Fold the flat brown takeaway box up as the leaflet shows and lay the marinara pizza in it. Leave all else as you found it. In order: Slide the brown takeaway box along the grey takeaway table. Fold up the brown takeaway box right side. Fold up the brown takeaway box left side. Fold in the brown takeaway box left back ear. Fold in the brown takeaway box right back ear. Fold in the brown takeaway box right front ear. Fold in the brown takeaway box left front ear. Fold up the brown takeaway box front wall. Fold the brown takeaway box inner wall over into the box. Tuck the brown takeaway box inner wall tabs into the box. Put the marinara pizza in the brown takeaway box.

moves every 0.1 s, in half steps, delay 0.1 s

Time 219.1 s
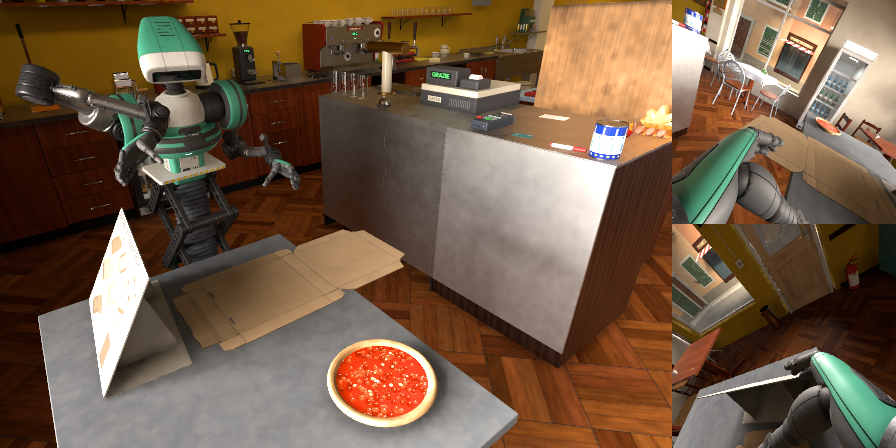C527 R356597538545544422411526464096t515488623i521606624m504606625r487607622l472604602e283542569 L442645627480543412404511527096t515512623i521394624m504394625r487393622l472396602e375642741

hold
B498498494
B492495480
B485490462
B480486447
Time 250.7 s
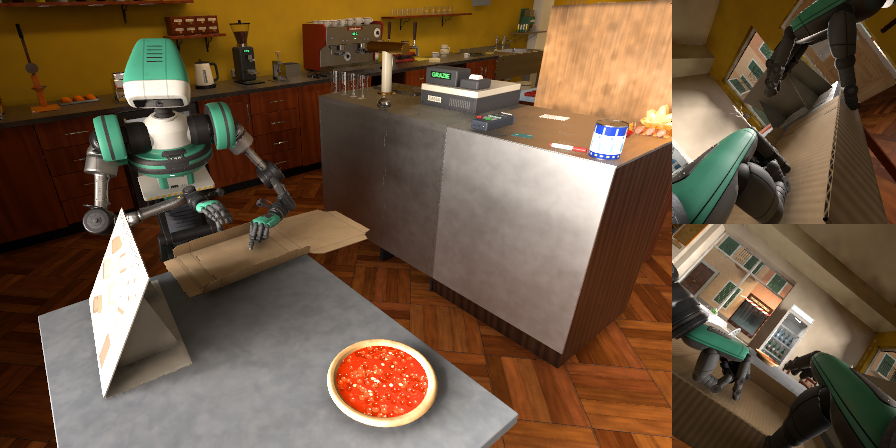C527 R397667582548568446545427449096t515485622i521606624m504607625r487607621l472604602e281665595 L421684577473580447538559571000t521456580i516441627m506456574r490460566l478461559e422663697

R519514470t501523505 Li502523492
R509488488505500504500 Li504523491
R499462498511502510500 L498522504i505524491
R497454502516502511500e519492489 L500506500i505528488
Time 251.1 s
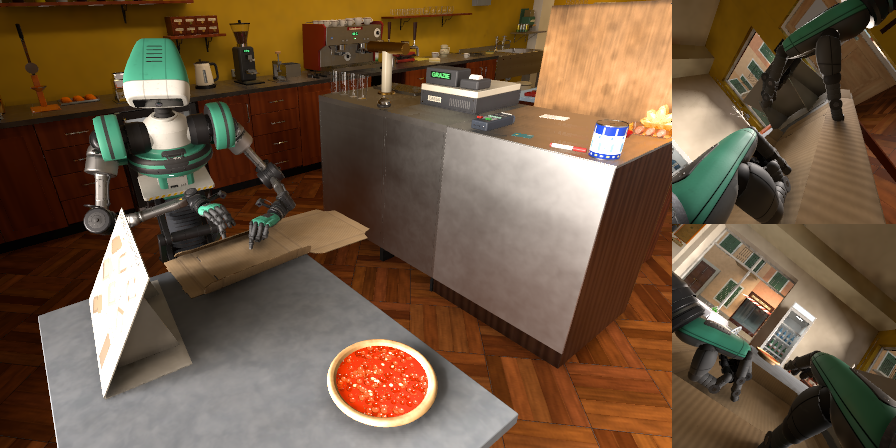C527 R399668579547571447547429447096t516494625i521606624m504607625r487607621l472604602e283664594 L421684577473580447538559571000t521456580i516444627m506456574r490460566l478461559e422663697

R494466501522500513500t500504501e518492487 L505486504508500498500i506529487
R495486491528500511500t499487498e513492490 L514462527515492493500i505526488
R496502481531502512500t499482496 L521438550521482492500i504518490
R495510475532502511500t499484496 L523418566524476490500i500502499
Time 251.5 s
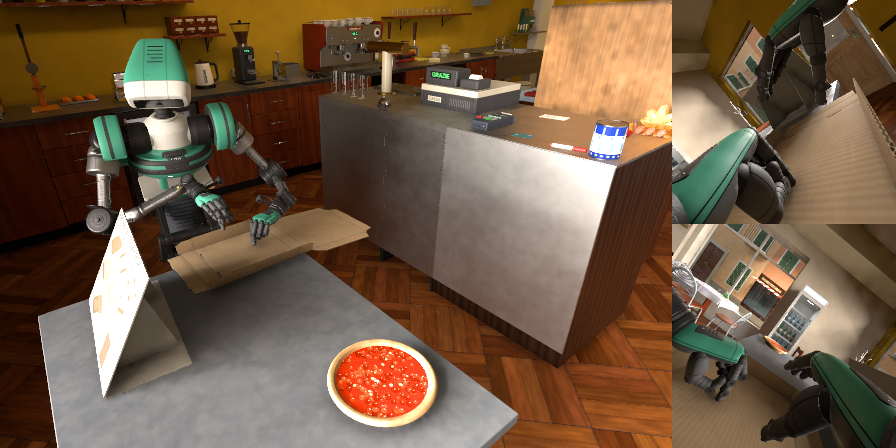C527 R398662578540582459552443436087t516504627i521606624m504607625r487607621l472604602e287663592 L422681579475584451538555575000t521457580i520465619m506456574r490460566l478461559e426661700

R496516474534502510500 L517426564523478491500i499494503
R497518472536502509500 L509456539515486493500i499493503
R497518472536502509500 L503484512
R496518470535502512500 Li499495502
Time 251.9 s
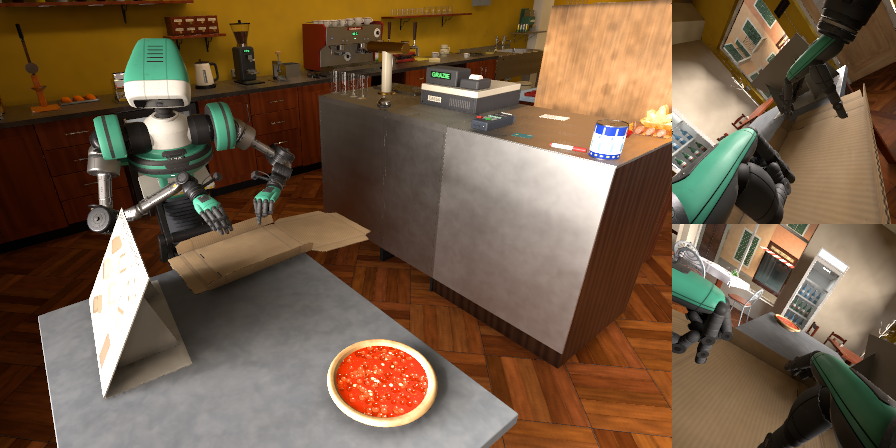C527 R397665574533592480554464424096t515488623i521606624m504607625r487607621l472604602e289662591 L427667591487591460529542586000t521457581i518457623m506456574r490460566l478461559e434648712

R499518471535502512500 Li499498501
R500518472534502510500 Li499498501
R497518476531502509500
R498510485519502505500
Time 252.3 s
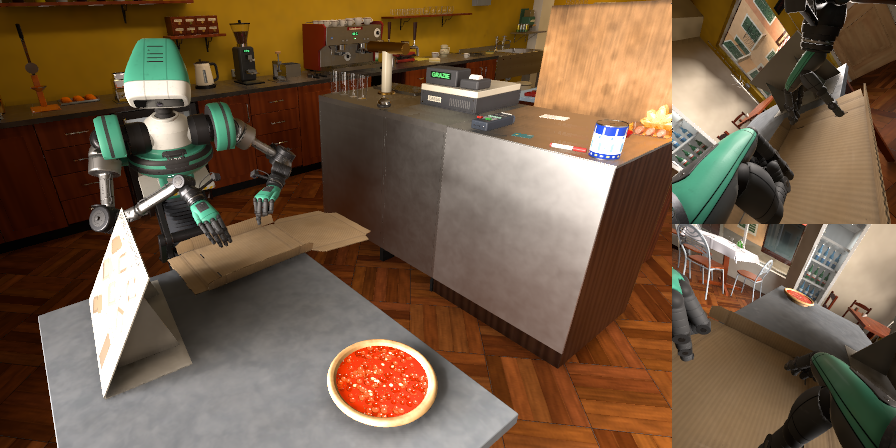C527 R396669569525597504555489417096t515488623i521606624m504607625r487607621l472604602e292661590 L427667591487591461529541587000t521456580i517453624m506456574r490460566l478461559e434648712

hold
hold
R516522488498494501500e503494493 L498500539502504499500
R532544476498488501500 L495500578505508497500
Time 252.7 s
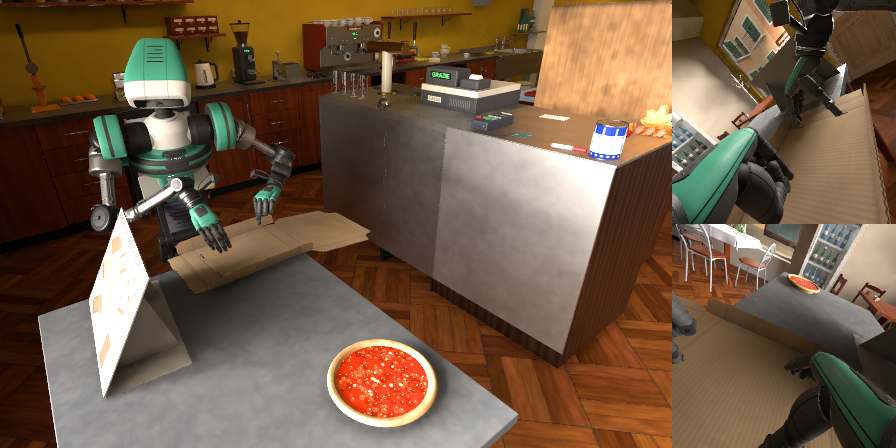C527 R396670567523596512555497416096t515488623i521606624m504607625r487607621l472604602e294660589 L427667591487591461529541587000t521456580i517453624m506456574r490460566l478461559e434648712

R525548480498490501500 L493500597506508499500
R511540491 L491498598506508499500
R501536497 L490498597508508498500
R500534500 L491500594508510498500
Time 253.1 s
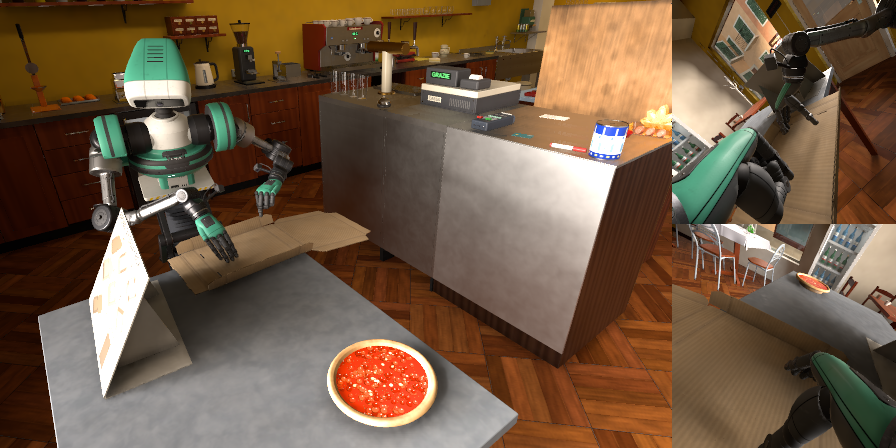C527 R401679564522597513560498420096t515488623i521606624m504607625r487607621l472604602e295660589 L426666609487593464533538586000t521456580i517453624m506456574r490460566l478461559e427644727

R500522500 L494510583508508498500
L496522568506506499500
L501548537
L507564508
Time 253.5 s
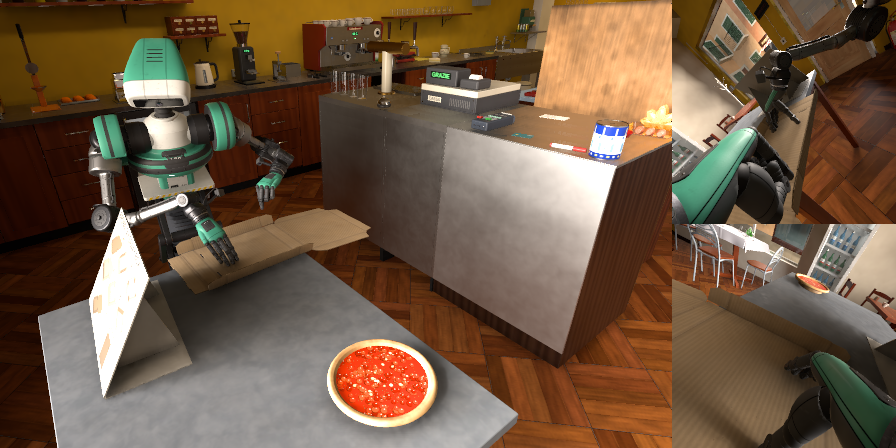C527 R401682563523597511559495420096t515488623i521606624m505607625r487607621l472604602e294661590 L424668626488594469538534586000t521456580i517453624m506456574r490460566l478461559e413645737

L518546480503502501500
Rm499500501 L530516461
L530500449
L522498447
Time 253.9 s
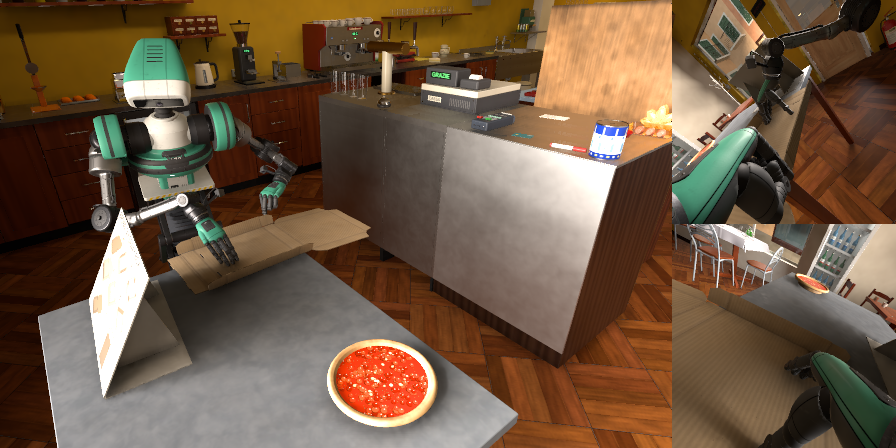C527 R401682563523597511559495420096t515487623i521606624m505606625r487607621l472604602e294661590 L427677624487594470540533586000t521456580i517454624m506456574r490460566l478461559e416646735

L503500447
Rm499500501 L487500447
L470500457
Rt499501500 L459500471i499497501
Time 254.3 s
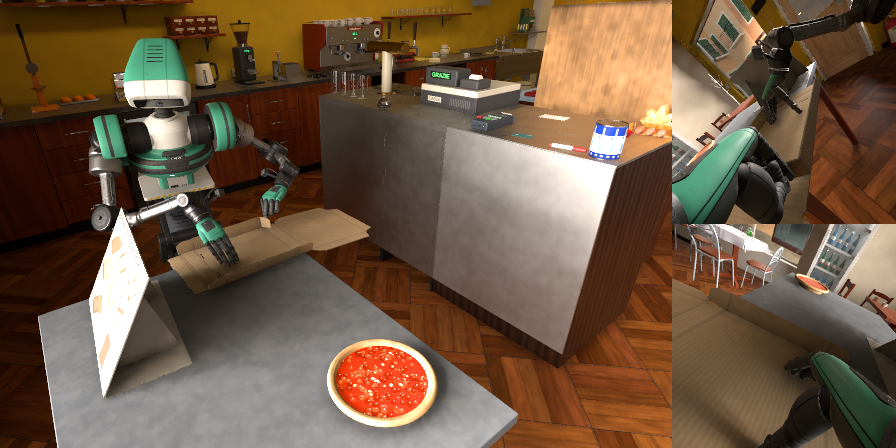C527 R401682563523597511559495420096t515487623i521606624m504606625r487607621l472604602e294661590 L428677613487595470540532586000t521456580i518454624m506456574r490460566l478461559e425646727

Rm498500502 L455500487i499496501
L461494498
L486470499
L514448492i499496501
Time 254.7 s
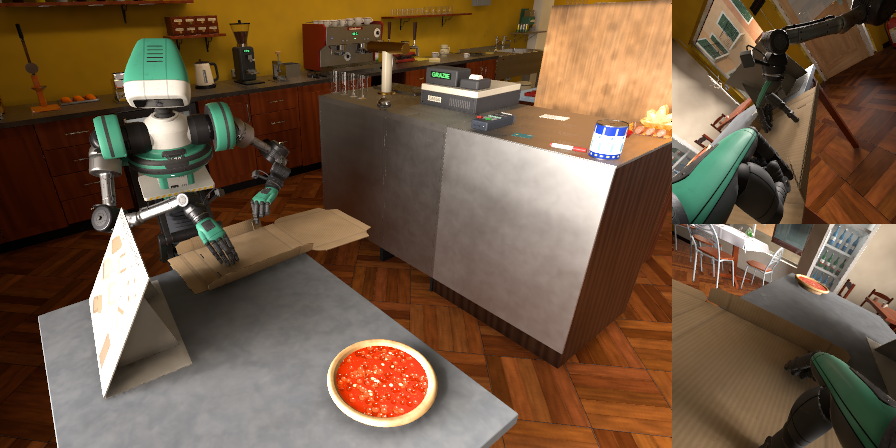C527 R401682563523597511559495420096t515488623i521606624m504606626r487607621l472604602e294661590 L420676610487595470540532586000t521456580i517453624m506456574r490460566l478461559e426646726

Rt500501500 L540452474498492501500
L558470456496484500500i499497501
Rm499500500 L570488442494478501500i500498501
Rt500502500 L577498433492474502500i500499500
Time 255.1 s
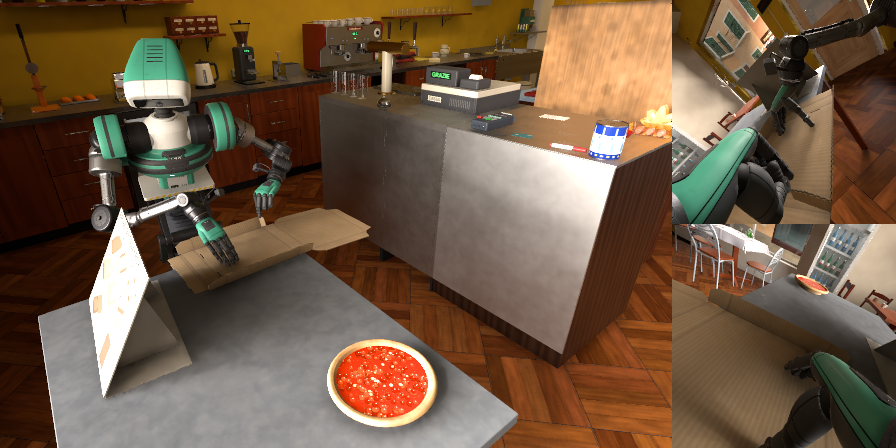C527 R401682563524597511559494420096t515487622i521606624m504606626r487607621l472604602e294661590 L426667605488594468535534587000t521456580i517453624m506456574r490460566l478461559e430645722

L579502429491472501500
Rt500503501 L578502428491472501500
Rt501505502 L578502428491472501500i500501500
Rt501506502 L578502428491472501500i500502499
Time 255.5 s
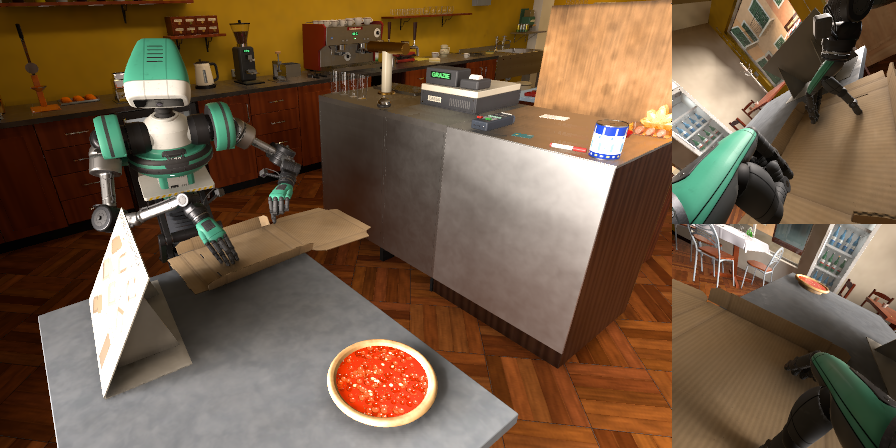C527 R401682564523597511559495420096t515487622i521606624m504607625r487607621l472604602e294661590 L442667591494592461518539590000t521456580i517452624m506456574r490460566l478461559e435646712

Rt501505501 L579502429490472499500i500501500
L578502428490472499500
Rm499499501 L578504428491470501500
Rt500503500 L576504429491470501500
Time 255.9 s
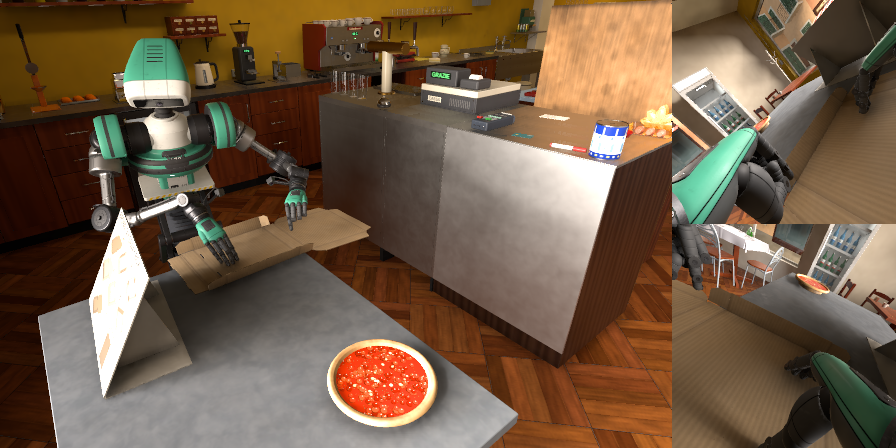C527 R401682564523597511559495420096t516489623i521606624m504607625r487607621l472604602e294661590 L458667577501589455500545589000t521456580i517452624m506456574r490460566l478461559e436650698

L570512435492474498500
L561522442492478498500
L536550467495486499500
Rt499503501 L509568492
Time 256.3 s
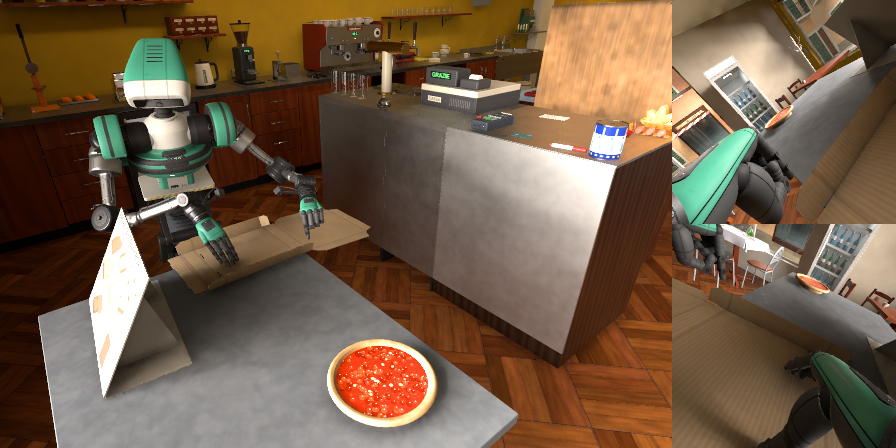C527 R401682564523597511559495420096t516490622i521606624m504607625r487607621l472604602e294661590 L473668563509587451484550585000t521456580i517453624m506456574r490460566l478461559e435653684

Rm499499501 L485554518
L472522535
L463502539
L454502532i500501500
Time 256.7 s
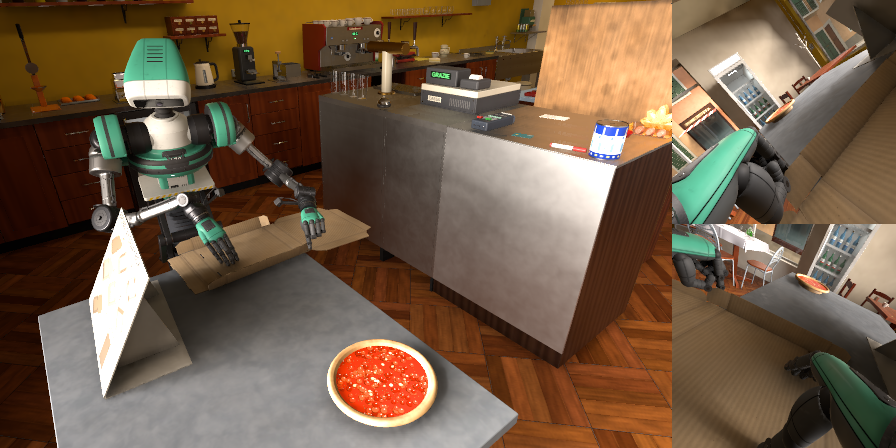C527 R401682563523597511559495420096t516489623i521606624m504606625r487607621l472604602e294661590 L472677566511586450482551584000t521456580i517451625m506456574r490460566l478461559e432656687

Rt498503500 L448504515
L447506497501500502500
L453502477
L464500463
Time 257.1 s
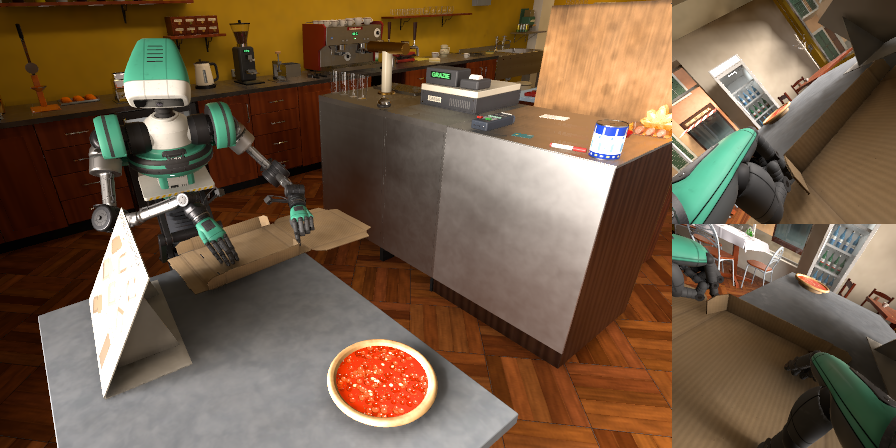C527 R401682564523597511559495420096t516490623i521606624m504607625r487607621l472604602e294661590 L462678570511586450482551584000t521456580i517453624m506456574r490460566l478461559e428660693

Rm499498501 L479500457
L491496461
L495472484
L495450510500502500500i500497501
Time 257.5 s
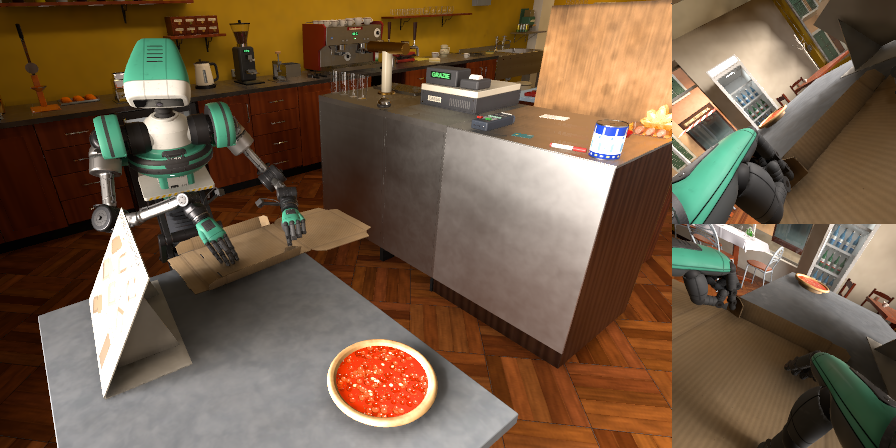C527 R401682564523597511559495420096t516490622i521606624m504607625r487607621l472604602e294661590 L456677562511586451482551584000t521456580i517454624m506456574r490460566l478461559e425662686

L481454527499512498500
L464476529498522501500
L450496530497530502500i500499500
Rm499498501 L440506529496536500500
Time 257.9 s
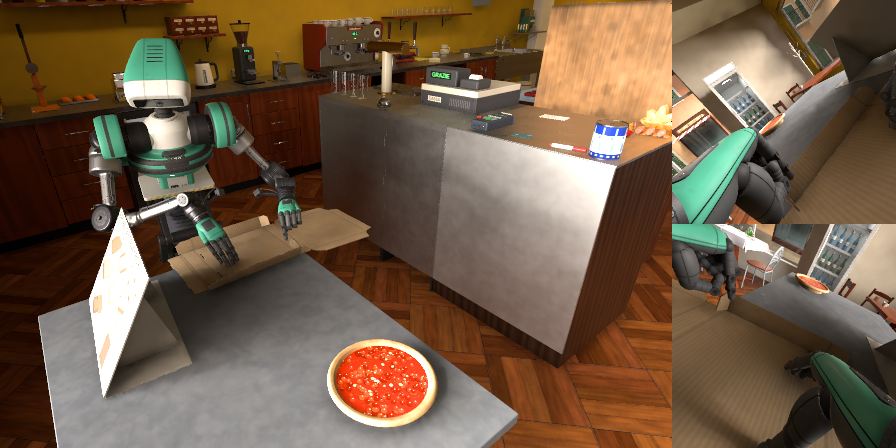C527 R401682564523597511559495420096t516490622i521606624m504607625r487607621l472604602e294661590 L452669566507586449488551585000t521456580i518453624m506456574r490460566l478461559e428660691

L434514530496538500500e518476545
L434514530495538503500i499498501e511482538
L434514530495540503500i499498501e506488529
L434512530495540503500
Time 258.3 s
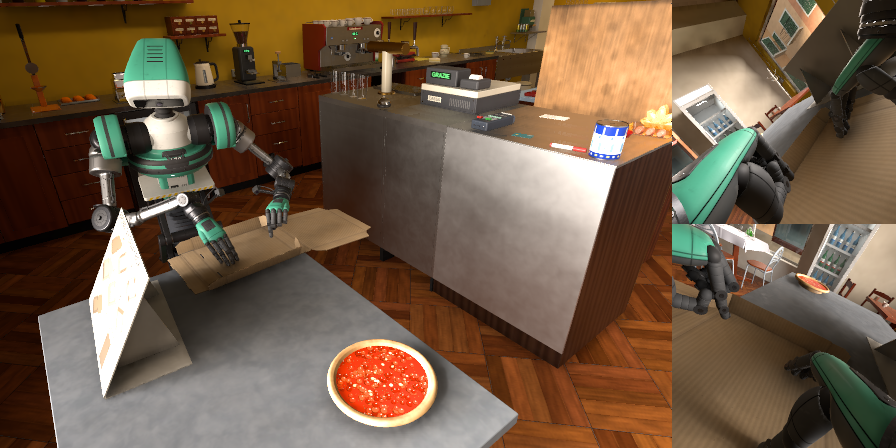C527 R401682563523597511559495420096t516490622i521606624m504607625r487607621l472604602e294661590 L438670573494584446510554584000t521456580i518454624m506456574r490460566l478461559e432655700

L434512530494540501500
L439512527494536501500
Rt498503501 L463508515497524502500
hold
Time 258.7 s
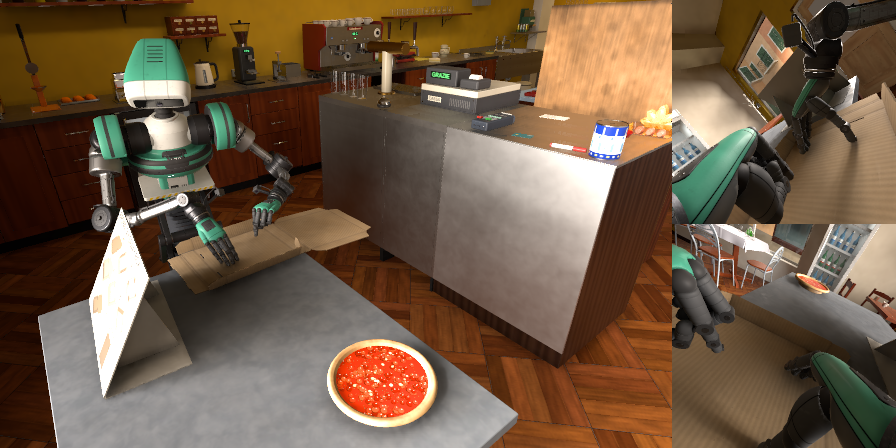C527 R401682563523597511559495420096t516490622i521606624m504607625r487607621l472604602e294661590 L424672579479582446531557576000t521456580i517453624m506456574r490460566l478461559e431655704

Rm499497501
L501502497
hold
hold
Rt497503500
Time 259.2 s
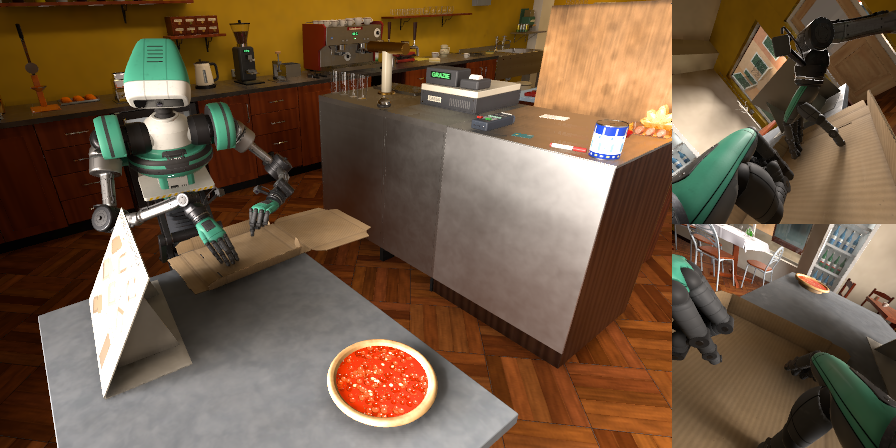C527 R401682563523597511559495420096t515490623i521606624m504606625r487607621l472604602e294661590 L422673580476581447534558574000t521456580i517453624m506456574r490460566l478461559e430655703

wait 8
Rm499497502
hold
hold
R497506502 L506522494
R496490500t498502501 L508542490
R496460486 L505546490
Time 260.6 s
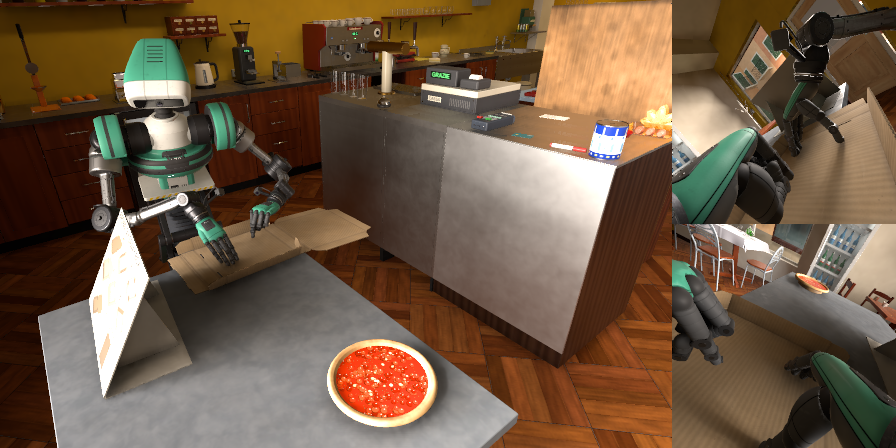C527 R401681564523597512559496420096t514492623i521606624m504608626r487607621l472604602e294661590 L423676579476582447534558574000t521456580i517453624m506456574r490460566l478461559e430656703

R497430467t501497501m500498500 L501540495
R497422455499498503500t502496500m501502499 L500536500
R495436445496498505500 L501534502
R496464423491496508500m501502499 L500522500
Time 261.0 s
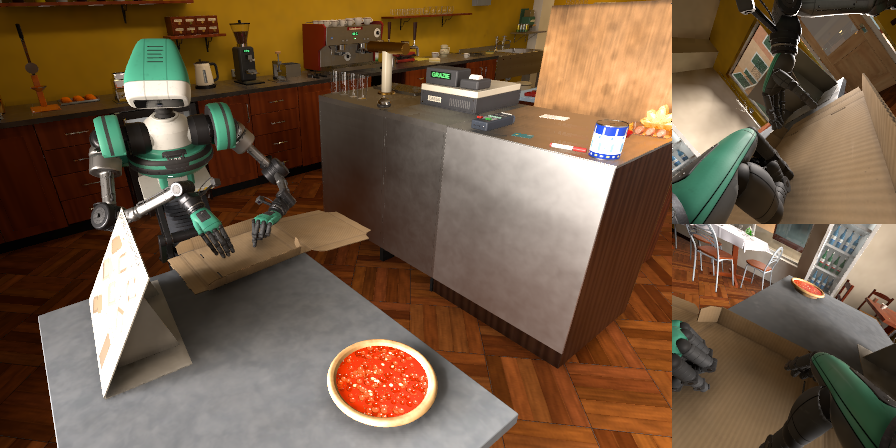C527 R400669557521597512560497420096t514489623i521606624m504605626r487607621l472604602e297657586 L423683578476581447534558574000t521456580i517453624m506456574r490460566l478461559e427659701

R494490401487494513500m500501499e511456463 L500520500
R497504390483492515500
R496506388483494515500
R496512395483494515500
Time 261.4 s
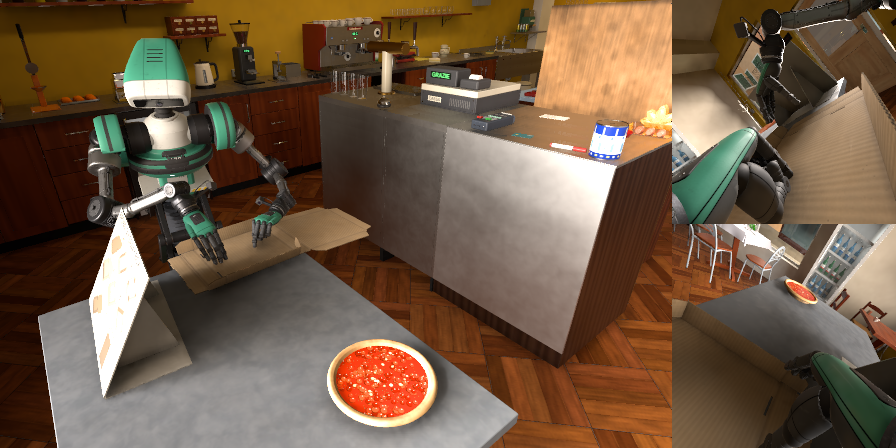C527 R398666536512599503564495423096t515488623i521606624m504606625r487607621l472604602e299648578 L423683578476581446534559573000t521456580i517451625m506456574r490460566l478461559e426660701

R497520409484494512500
R497550444488496507500 Li500502499
R496572481
R487556517
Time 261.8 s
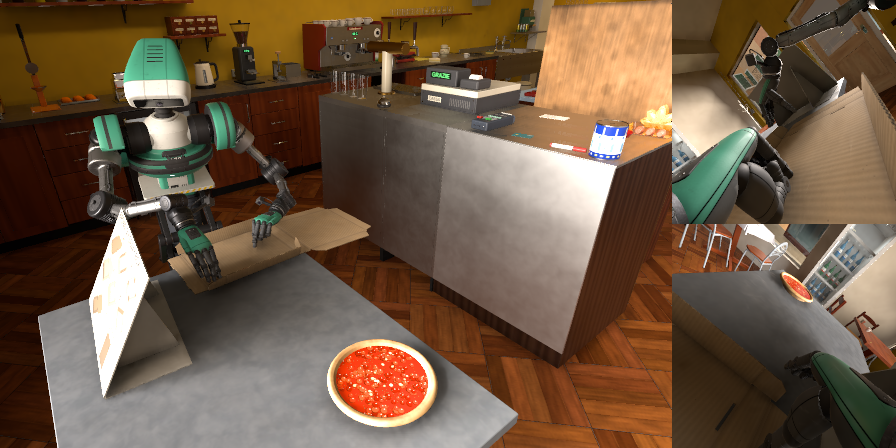C527 R396675521504600495567493426096t515488623i521606624m504607625r487607621l472604602e302644576 L423683578476581446534559573000t521456580i517452625m506456574r490460566l478461559e426660701

R475522536 Li500501500
R474502546
R480502549
R496504551i500497501e483512506 Li500502499
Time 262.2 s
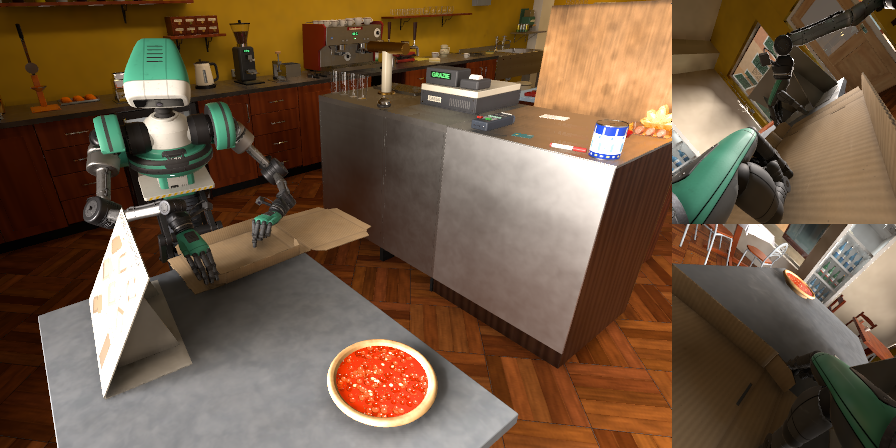C527 R392677528505600493567492426096t515488623i521608623m504607625r487607621l472604602e296648578 L423683578476581446534559573000t521456580i517451625m506456574r490460566l478461559e426660701

R513506548i501496501
R529506541i501496501
R542502531i501497501 Li500502499
R546500514
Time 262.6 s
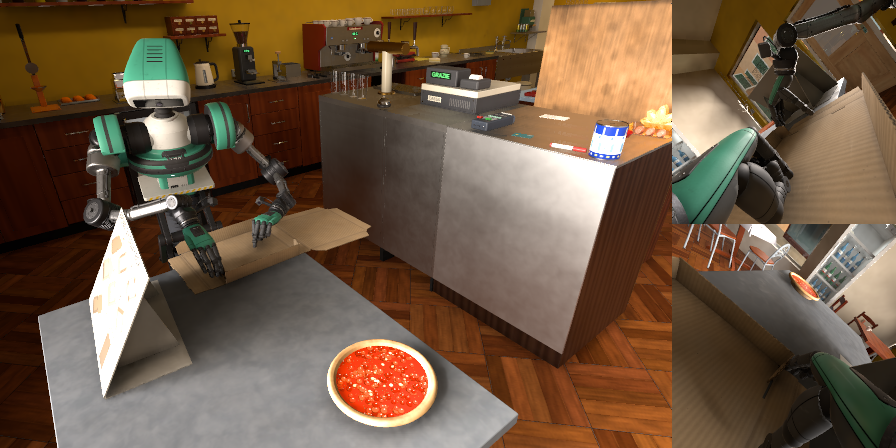C527 R395677538505600494567492426096t515488623i520604624m504607625r487607621l472604602e295651580 L423683578476581446534559573000t521456580i517452624m506456574r490460566l478461559e426660701

R540496504i501499501
R514470501i502501500
R485444507
R457444526495496496500i501502499
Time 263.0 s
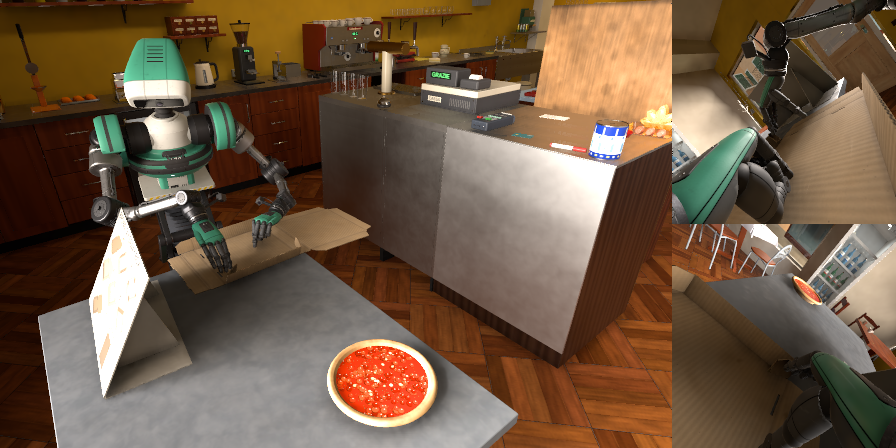C527 R400673539504600494567492426096t515488623i522603625m504607625r487607621l472604602e302649580 L423683578476581446534559573000t521456580i517452624m506456574r490460566l478461559e426660701

R440462548492492491500i500503499
R427478565488488488500i499503499 Li500501499
R421486575487486487500e389526517
R417490580487486487500i499502499e383518523 Li500501499
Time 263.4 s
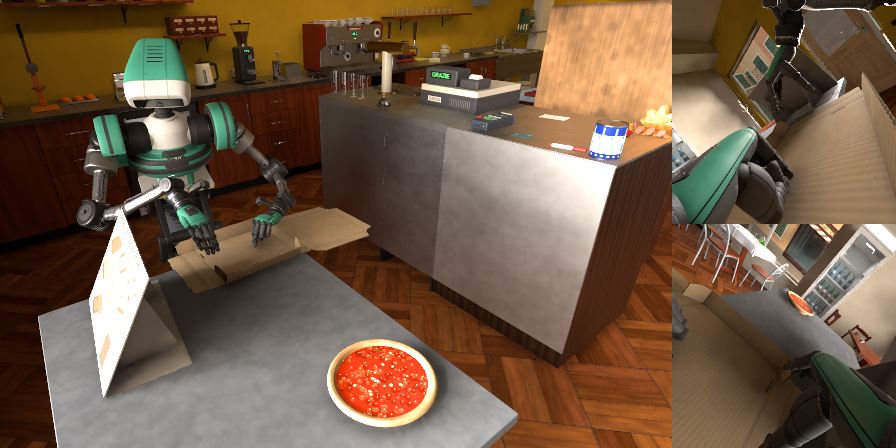C527 R388665550512598487570482431096t515488623i522605625m504607625r487607621l472604602e288653581 L423683578476581446534559573000t521456580i517452624m506456574r490460566l478461559e426660701

R419490579487488487500e384510528 Li500500499
R423496574487488487500
R434508565490488487500
R460540538494492494500 Li500499500
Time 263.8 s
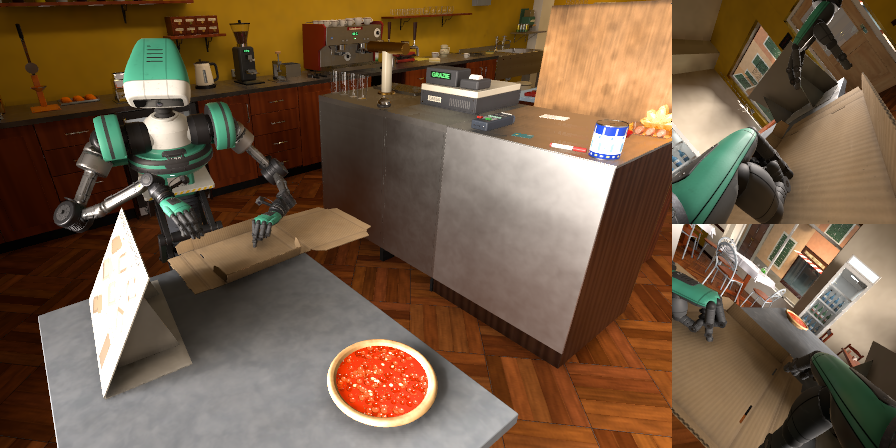C527 R372663566524595479573468440096t515488623i521603625m504607625r487607621l472604602e265655586 L423683578476581446534559573000t521456580i517452624m506456574r490460566l478461559e426660701

R489568509
R514554480 Li500499500
R530522464 Li500498500
R541500459
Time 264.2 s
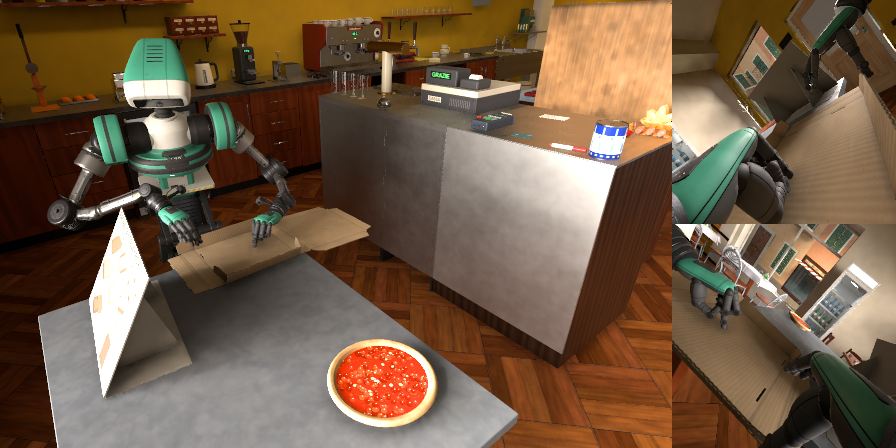C527 R370672567526594478574466442096t515487623i521602625m504607625r487607621l472604602e255656592 L423683578476581446534559573000t521456580i517452625m506456574r490460566l478461559e426660701

R544500464 Li500498500
R549502480 Li499497500
R552502494
R549500512t501502501 Li499497500
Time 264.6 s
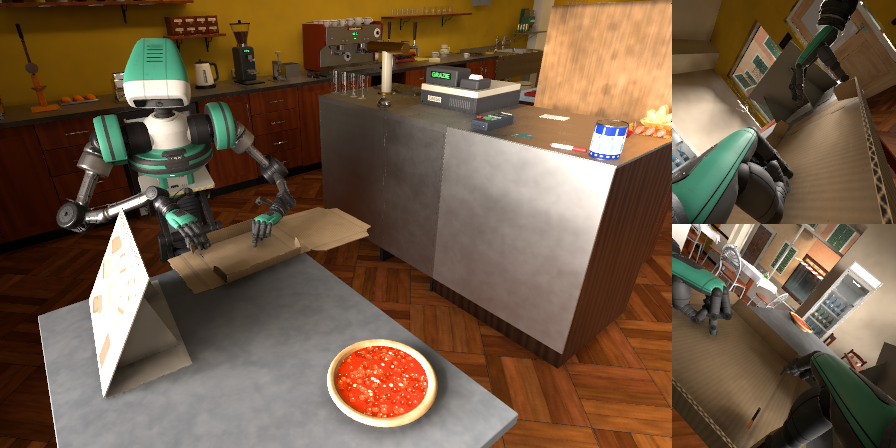C527 R379672561526594479574466442096t514486622i521602625m504607625r487607621l472604602e265658589 L423683578476581446534559574000t521456580i517451625m506456574r490460566l478461559e426660701

R543502528t501503501e539512502 Li499496500
R529502536501500497500
R515498533
R505482516t502501500 Li499496501
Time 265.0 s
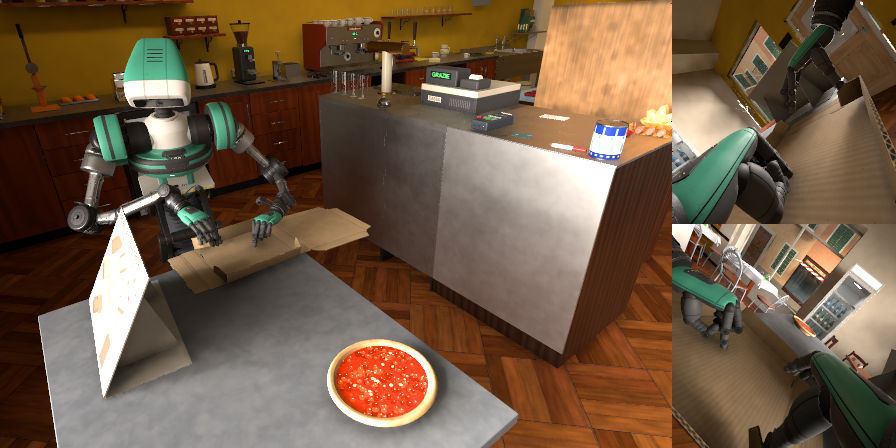C527 R386672567527594478574466442096t514489623i521602625m504607625r487607621l472604602e273660590 L423683578476581446534559573000t521456580i517451625m506456574r490460566l478461559e426660701

R502466496t502500500
R501454483t502499500
R499456482 Li499495501
R499472487t500498500
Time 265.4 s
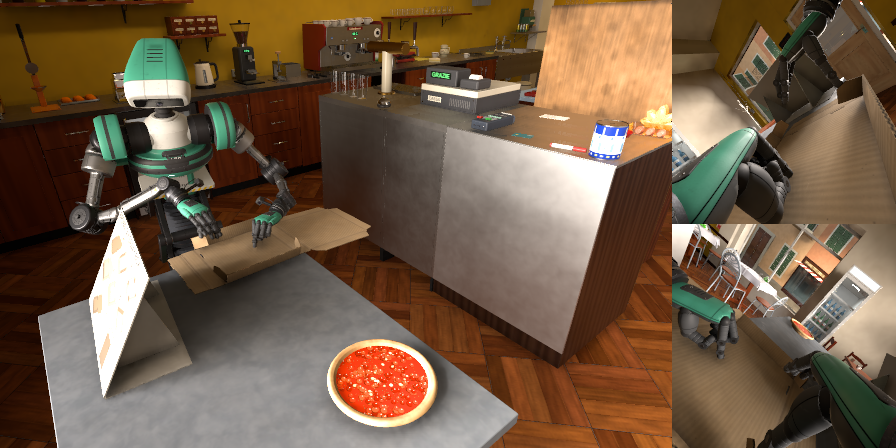C527 R387664567527594478574465442096t516490624i521602625m504607625r487607621l472604602e276659588 L423683579476581446534559573000t521456580i517450625m506456574r490460566l478461559e426660701

hold
hold
hold
hold
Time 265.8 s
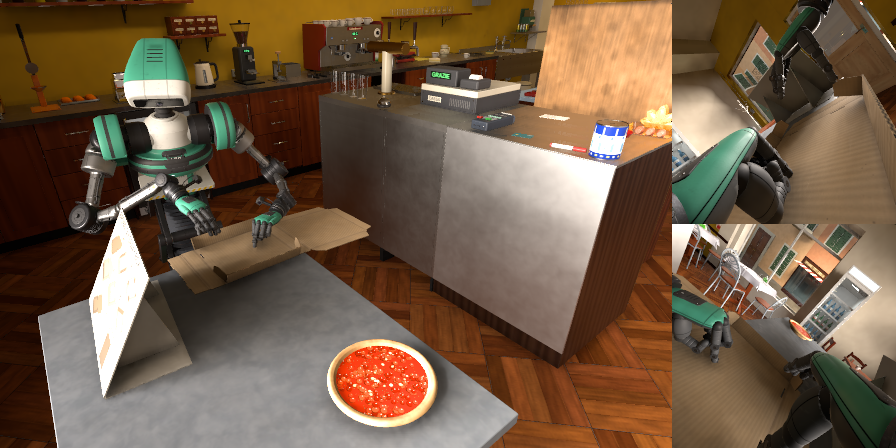C527 R386662566527594478574466442096t516488623i521602625m504607625r487607621l472604602e276658587 L423683579476581446534559573000t521456580i517450625m506456574r490460566l478461559e426660701

hold
R502502496
R501504495
hold
hold
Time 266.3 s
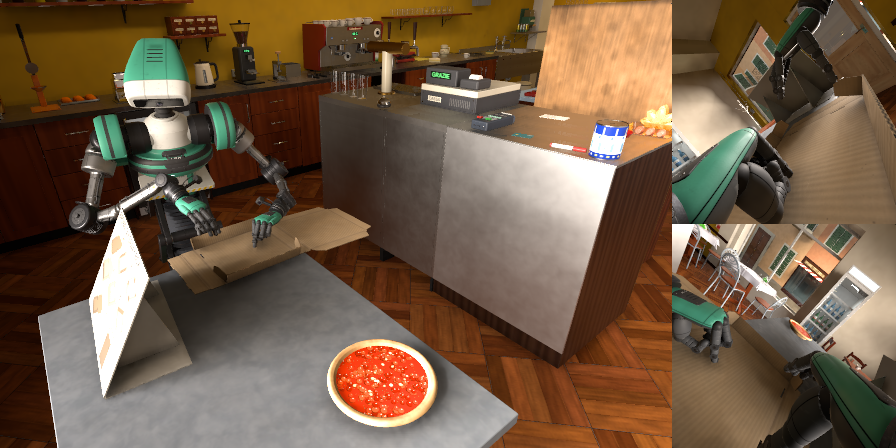C527 R387662566527594478574465442096t516488623i521603625m504607625r487607621l472604602e276658587 L423683579476581446534559573000t521456580i517450625m506456574r490460566l478461559e426660701

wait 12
Li499496501
hold
hold
Li500497500
Re508510509
Re518530534
Re528546558
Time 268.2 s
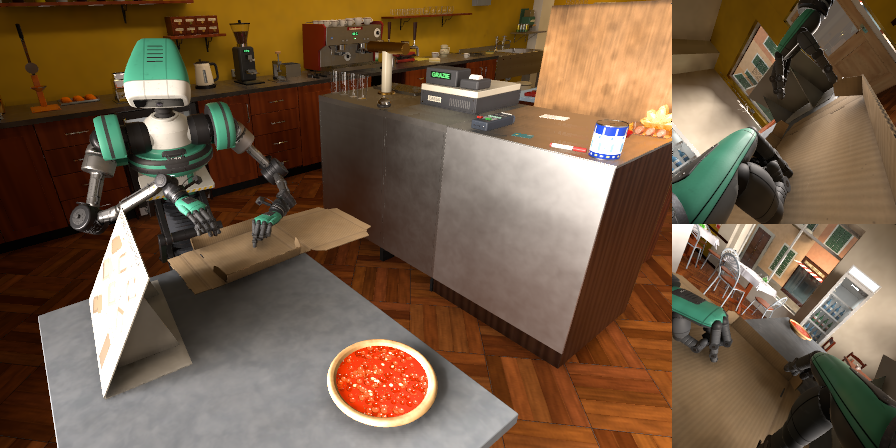C527 R386662566527594478574466442096t516488623i521603625m504607625r487607621l472604602e277659588 L423683578476581446534559573000t521456580i517450625m506456574r490460566l478461559e426660701

Re532548569
Re537544573 Li499496501
Re541538576 Li499497500
R501504497e539530577 Li499496501
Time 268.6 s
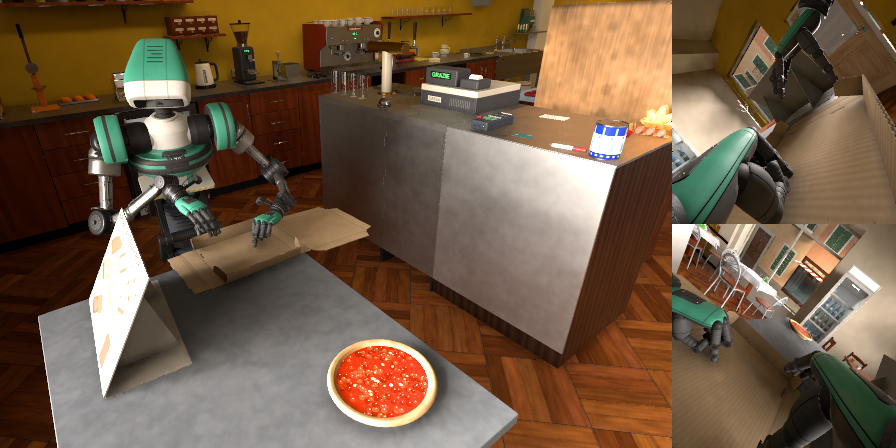C527 R387662566527594479574466442096t516488623i521603625m504607625r487607621l472604602e283669601 L423683578476581446534559573000t521456580i517450625m506456574r490460566l478461559e426660701

R488500491495492496500
R472496484494480490500
R459492478492472484500 Li499497500
R457492479491470482500
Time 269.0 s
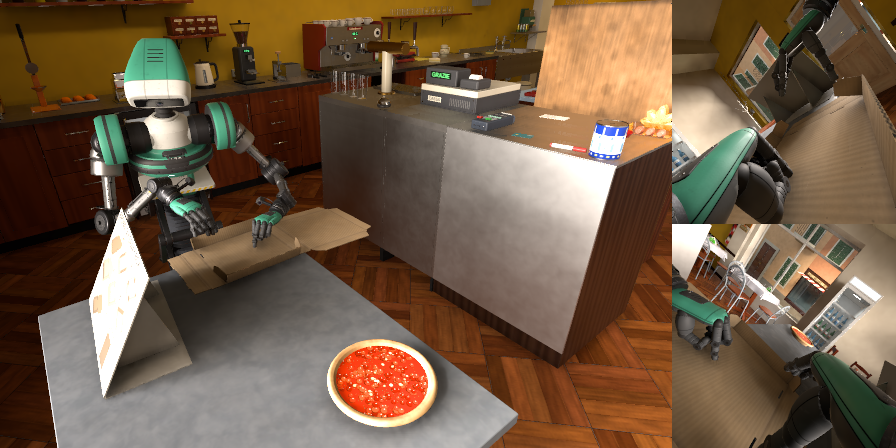C527 R383661564534592479577460451096t516488623i521604625m504607625r487607621l472604602e282672610 L423683579476581446534559573000t521456580i517449625m506456574r490460566l478461559e426660701

R456496482491470482500
R456500482493470481500
R455508483495470480500
R451516485496470481500
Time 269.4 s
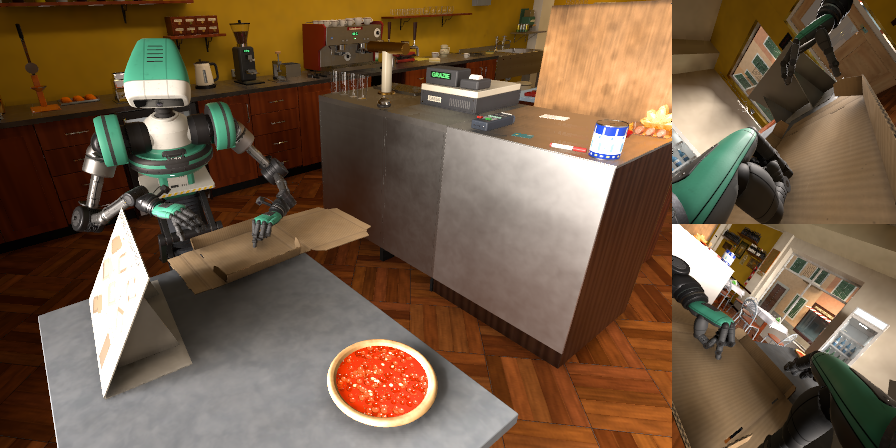C527 R374660561550585482580447471096t516488623i521604625m504607625r487607621l472604602e263668607 L423683579476581446534559573000t521456580i517450625m506456574r490460566l478461559e426660701

R448522487498470480500
R445526486498472480500e424452497
R444530485499474479500e460484522
R447532485499472479500 Li499496501
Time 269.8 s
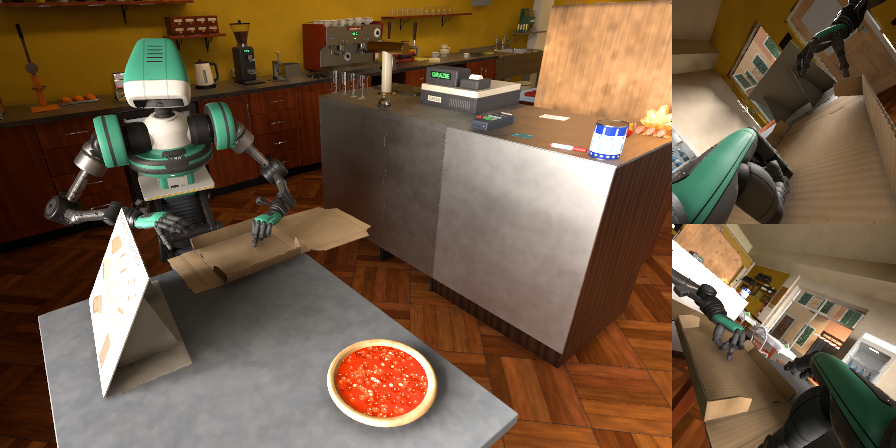C527 R363664559564576492576436489096t516488623i521604625m504607625r487607621l472604602e244657604 L423683578476581446534559573000t521456580i517450625m506456574r490460566l478461559e426660701

R455538487499474482500
R467546492498478485500
R486558497499486491500 Li499497500
R504568500
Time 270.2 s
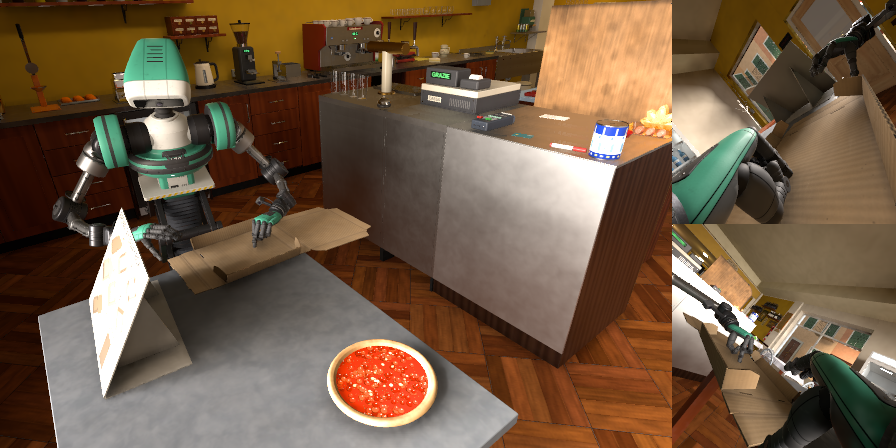C527 R355672557574568501568426502096t516488623i521604625m504607625r487607621l472604602e245661612 L423683579476581446534559573000t521456580i517450625m506456574r490460566l478461559e426660701

R522552501
R535524500
R541506499 Li499496501
R542500500
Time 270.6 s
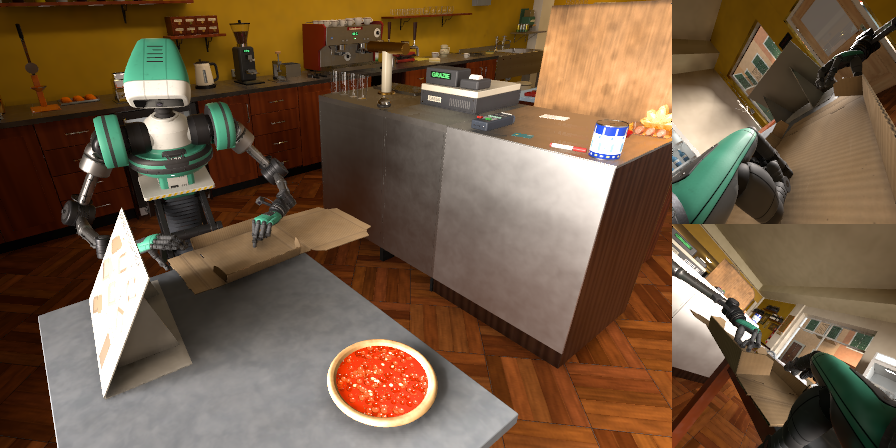C527 R360680558574567503567426503096t516488623i521604625m504607625r487607621l472604602e251665613 L423683578476581446534559573000t521456580i517450625m506456574r490460566l478461559e426660701

R529484501
R515464502502500499500e493490485 Li499497500
R513450506
R518444510t501505502
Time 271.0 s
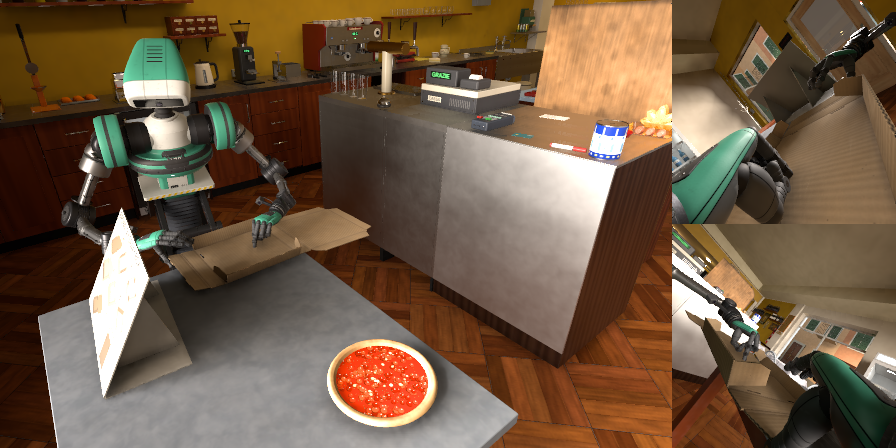C527 R364675558574567503567426503096t514484621i521604625m504607625r487607621l472604602e253665610 L423683578476581446534559574000t521456580i517450625m506456574r490460566l478461559e426660701

R523444512500502500500t501506502 Li499496501
R524444513500504500500t502508503
R531448516502512499500t502508503 Li499496501
R535452519502520499500t501507502
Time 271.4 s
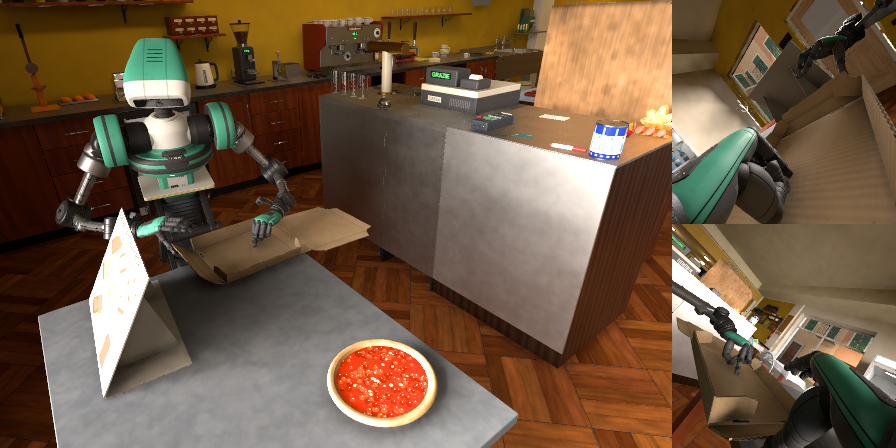C527 R368664561574568501568426501096t515486622i521604625m504607625r487607621l472604602e251662606 L423683578476581446534559574000t521456580i517450625m506456574r490460566l478461559e426660701

R539460523500526500500t501506502
R543468525500528500500e509510504
R548476530499530498500e547546544 Li500498500
R552486532499532498500e583572588
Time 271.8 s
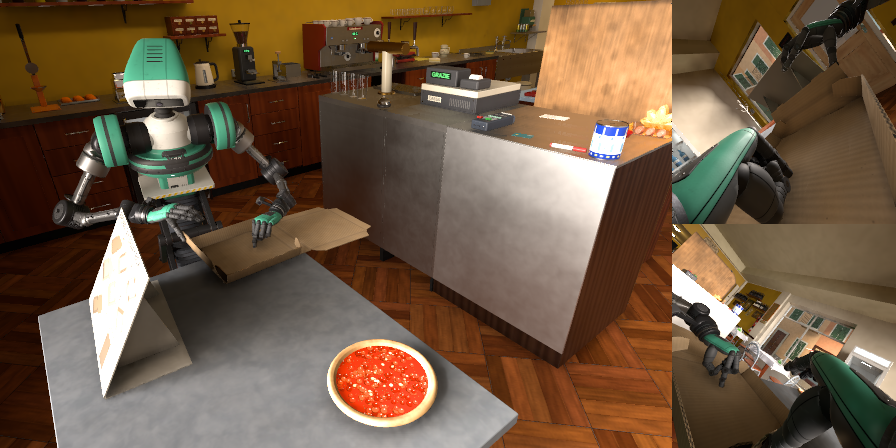C527 R376657565572568488567427489096t514487623i521604625m504607625r487607621l472604602e250661605 L423683578476581446534559574000t521456580i517449625m506456574r490460566l478461559e426660701

R539492523502528499500e577560586
R520498509e543530549
Rt504504501 Li499497500
Rt505504501
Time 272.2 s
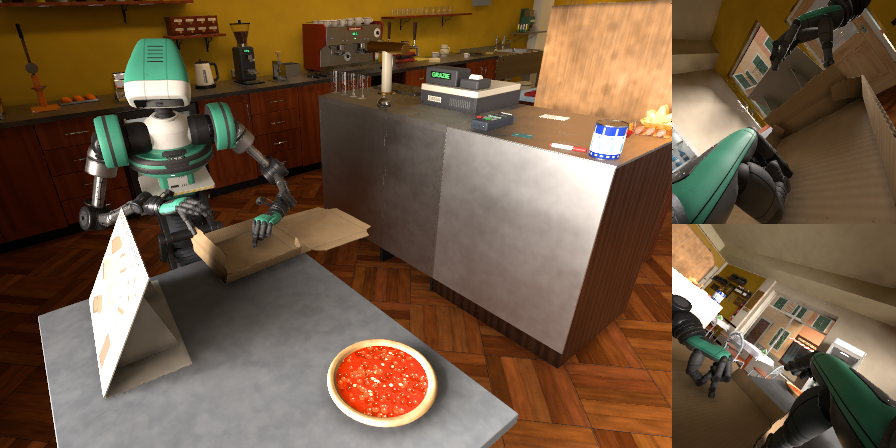C527 R382654569571567477564426479096t513489623i521604625m504607625r487607621l472604602e263672618 L423683578476581446534559573000t521456580i517450625m506456574r490460566l478461559e426660701

R503506498500500500500t505503501
Rt505503501e487492487 Li499496501
Rt505502501e468478458
R501504497e460466440
